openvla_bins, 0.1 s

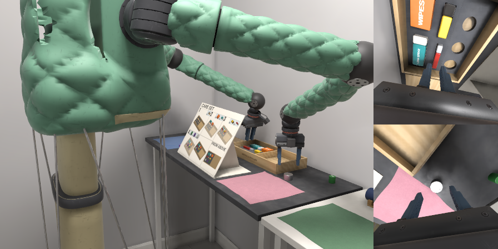R 430 159 1413, 1 98 21, 99 2 -15, 64. L 334 71 1781, -9 91 41, -90 10 -43, 20. Base. Camera 537, -1 -98 -21

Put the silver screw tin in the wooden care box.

129 132 128 129 128 129 148 128 128 128 128 128 128 46 128 128 128
